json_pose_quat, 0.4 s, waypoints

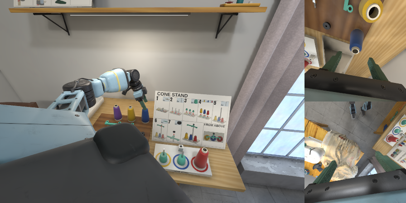R 402 -159 498, 0 0 -100, 0 100 0, 110. L 472 637 152, 27 -21 -94, 62 78 0, 74. Base. Head 53 34. Camera 98 70 637, 50 66 -56, 80 -61 0
{"right": {"position": [0.402, -0.159, 0.498], "rotation": [0.002, 0.000, 1.000, 0.002], "gripper": 0.110}, "left": {"position": [0.472, 0.637, 0.152], "rotation": [0.164, 0.324, 0.930, -0.057], "gripper": 0.074}, "base": [0.000, 0.000, 0.000], "head": [0.919, 0.600]}

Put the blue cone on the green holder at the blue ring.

{"left": {"position": [0.471, 0.634, 0.098], "rotation": [0.163, 0.324, 0.930, -0.057]}}
